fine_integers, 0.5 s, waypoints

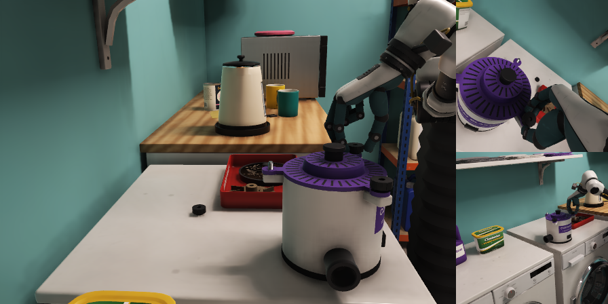R 439 -303 167, 0 0 -100, 19 -98 0, 24, tips 16 27 124, 25 65 126, 6 67 126, -10 43 56, -22 42 51. Base. Camera 1133 -267 354, -89 -35 -28, -36 93 -3
43850,-30341,16722,31231,3049,60,2410,1604,2703,12409,2518,6527,12645,633,6699,12552,-1046,4266,5576,-2208,4202,5111,0,0,0

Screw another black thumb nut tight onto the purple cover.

43760,-30401,16636,26725,16464,-68,3837,1493,2040,12410,2385,7394,12538,636,7309,12537,-1043,4055,6348,-2183,3963,5695,96,20,4
